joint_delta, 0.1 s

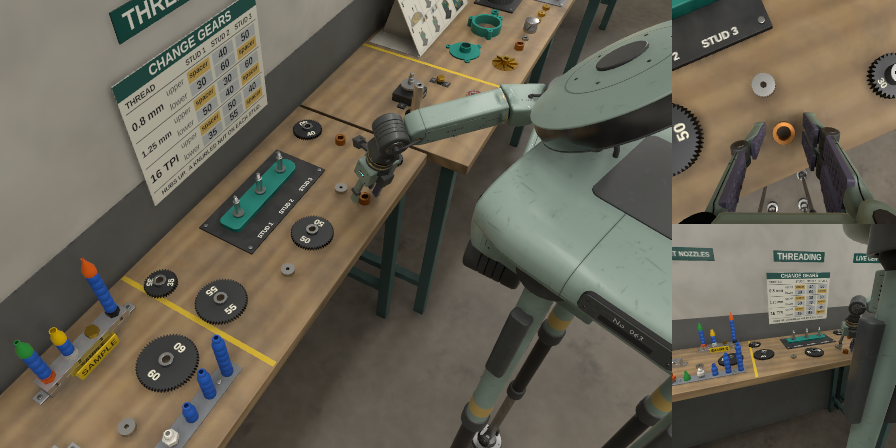R joints 77 106 -86 136 -93 74 70, 627 -53 35, 30 -4 -95, -13 -99 0, 47. Torso joints 618. Base. Camera -24 648 1015, 48 -44 -76, -68 -73 0

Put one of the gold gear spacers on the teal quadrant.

R498497493501493497502500 B500500500
